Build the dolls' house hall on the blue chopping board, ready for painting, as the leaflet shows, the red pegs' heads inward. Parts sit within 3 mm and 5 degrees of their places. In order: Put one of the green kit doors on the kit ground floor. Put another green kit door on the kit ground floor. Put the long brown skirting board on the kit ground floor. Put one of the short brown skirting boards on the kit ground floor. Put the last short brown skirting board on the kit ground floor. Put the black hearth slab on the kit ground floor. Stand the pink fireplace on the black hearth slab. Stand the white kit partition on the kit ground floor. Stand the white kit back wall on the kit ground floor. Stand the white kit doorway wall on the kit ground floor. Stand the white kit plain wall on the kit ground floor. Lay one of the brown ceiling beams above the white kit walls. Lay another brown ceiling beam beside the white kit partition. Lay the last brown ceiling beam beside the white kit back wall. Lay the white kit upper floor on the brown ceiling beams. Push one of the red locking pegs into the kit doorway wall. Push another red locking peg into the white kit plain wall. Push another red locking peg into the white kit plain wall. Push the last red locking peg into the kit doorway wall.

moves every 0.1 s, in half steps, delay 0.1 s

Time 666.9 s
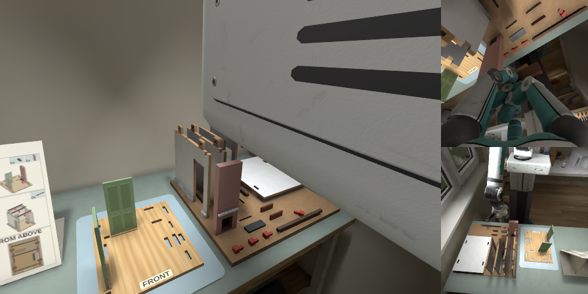C521 R520544388508598480558479422005t500496643i480507592m507512650r493511650l514504619e534401340

R430480462504456499500
R413502455506444499500
R400520449505436497500
R392532445505432495500
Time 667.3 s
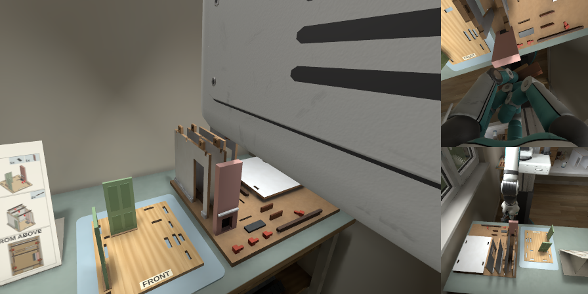C521 R503541379515598489583481447005t500496643i480507592m507512650r493511650l514504619e522399332

R386536446503434494500
R384534448501438494500
R383532452500442492500
R385530454500446492500
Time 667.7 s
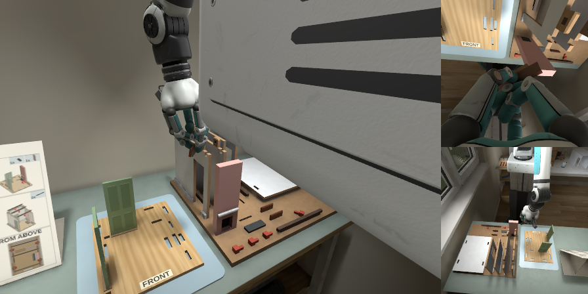C521 R478549368524597500597476492005t500496643i480507592m507512650r493511650l514504619e504407326

R382528455498450491500
R382530457498452489500
R385538460498454489500
R391548461498458489500
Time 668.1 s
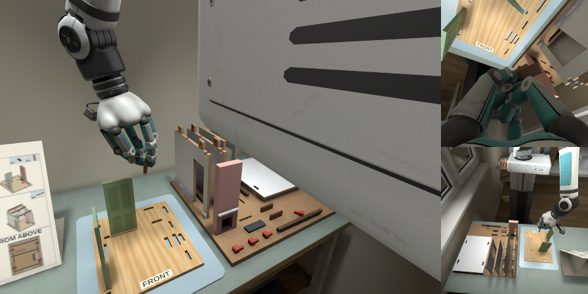C521 R451556359531595509590468529005t500496643i480507592m507512650r493511650l514504619e487421319

R410560469498466491500
R435572476497476493500
R464584487498486498500
R483596493500492500500
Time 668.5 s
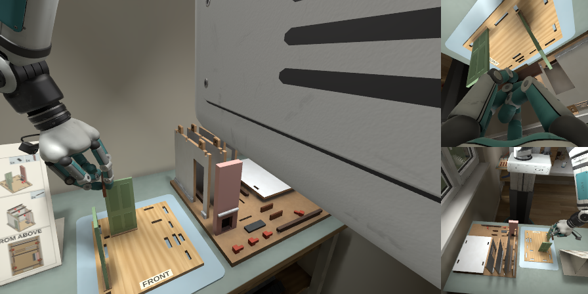C521 R434568353535593515579463548005t500496643i480507592m507512650r493512650l514504619e478436315

R496608497
R502614498500500502500
R504602501
R504584501
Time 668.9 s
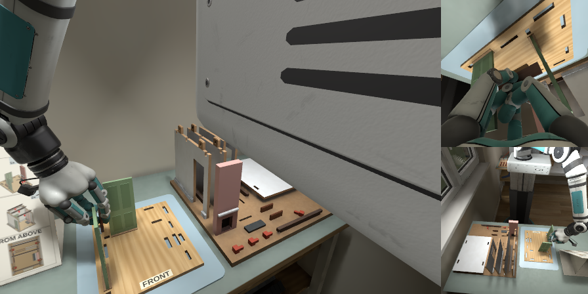C521 R432595352535592515577462551005t500496643i480507592m507512650r493512651l514504619e473464315

R502558500
R502538498
R502516498
hold
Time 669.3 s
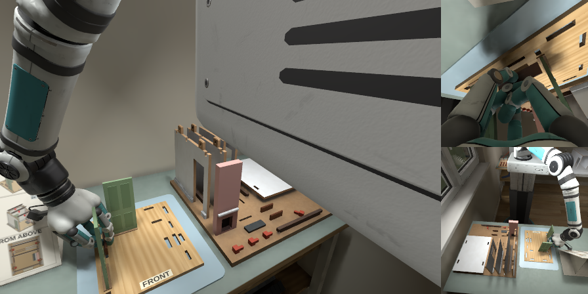C521 R432606352535593515578462551005t500496643i480507592m507512650r493512651l514504619e474473315

hold
hold
hold
R502498500
R502502500
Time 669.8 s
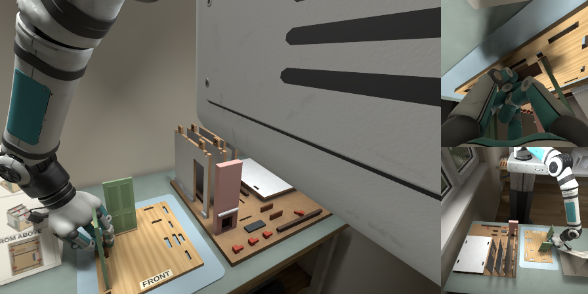C521 R432607352534593516578463551005t500496643i480507592m507512650r493512651l514504619e474473315

R502504498
R502504498
R500504498
R500504498
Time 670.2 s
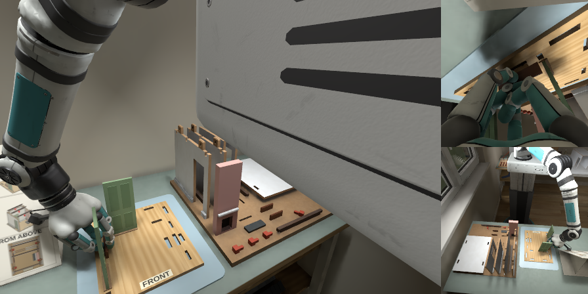C521 R431608352534593516578463551005t500496643i480507592m507512650r493512651l514504619e474475315

R502502498
hold
R502502498
R502504498
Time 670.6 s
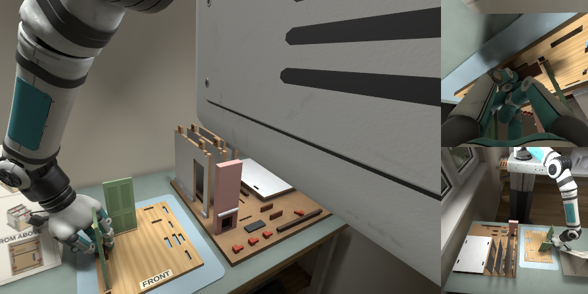C521 R431609352534593516578463551005t500496643i480507592m507512650r493512651l514504619e474476315

R502504498
R502502500
R502504500
R504504499
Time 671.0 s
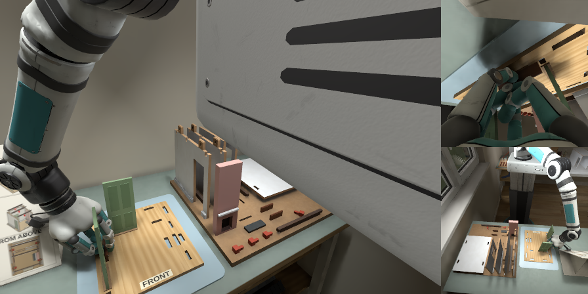C521 R431611352534593516578463551005t500496643i480507592m507512650r493512651l514504619e474478315

R502504498
hold
R502498498t500501498
Rt500499499
